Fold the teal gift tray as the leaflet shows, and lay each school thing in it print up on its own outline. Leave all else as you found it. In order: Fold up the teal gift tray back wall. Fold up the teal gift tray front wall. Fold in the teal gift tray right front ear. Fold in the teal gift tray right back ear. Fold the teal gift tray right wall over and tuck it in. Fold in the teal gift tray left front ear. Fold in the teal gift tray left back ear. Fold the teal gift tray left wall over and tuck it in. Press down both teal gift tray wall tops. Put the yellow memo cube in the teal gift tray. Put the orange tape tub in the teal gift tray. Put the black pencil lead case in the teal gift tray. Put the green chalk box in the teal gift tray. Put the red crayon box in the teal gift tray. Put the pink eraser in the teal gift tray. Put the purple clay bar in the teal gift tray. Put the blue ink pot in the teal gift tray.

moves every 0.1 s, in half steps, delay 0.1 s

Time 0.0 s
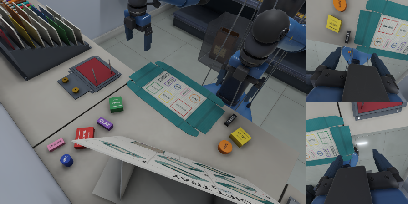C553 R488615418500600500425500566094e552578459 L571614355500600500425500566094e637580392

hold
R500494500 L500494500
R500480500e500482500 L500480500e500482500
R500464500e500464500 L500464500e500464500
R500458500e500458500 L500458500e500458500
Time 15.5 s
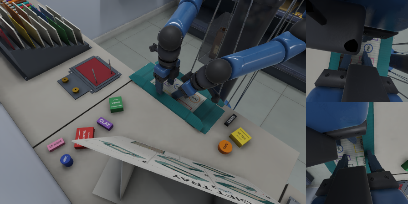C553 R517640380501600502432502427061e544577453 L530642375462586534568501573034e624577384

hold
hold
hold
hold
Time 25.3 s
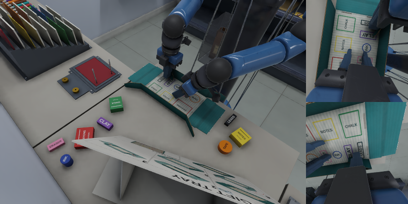C553 R519641397500600500425500566000e551575470 L530642376463586534568501573034e625577385

hold
R500500500
hold
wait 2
R500466498
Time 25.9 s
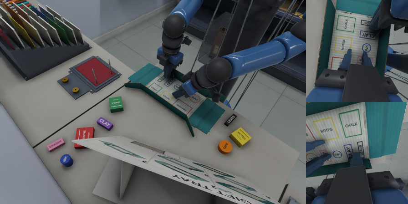C553 R520641398500600500425500566000e551575470 L530642376463586534568501573034e625577385

R493436491
R464448471
R430476452
R413492441
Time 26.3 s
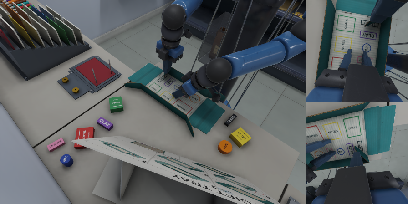C553 R514631393500600500425500566000e549576462 L530642376462586534568501573034e625577385

R408498438
R408500440
R409502445
R415512447
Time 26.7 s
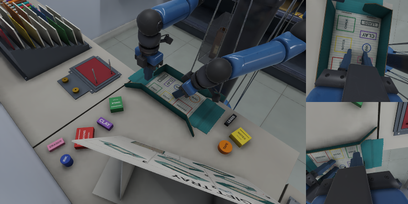C553 R494630380500600500425500566000e537576444 L530642376463586534568501573034e625577385

R426524453
R456540471
R482550497
R491536533
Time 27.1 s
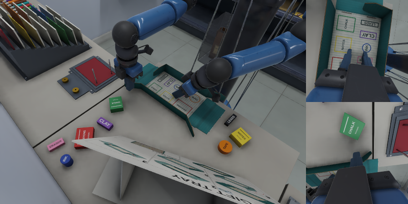C553 R481637372501600500425500566000e530574435 L530642376463586534568500573034e625577385

R489516563
R503504575
R524500572
R544502557
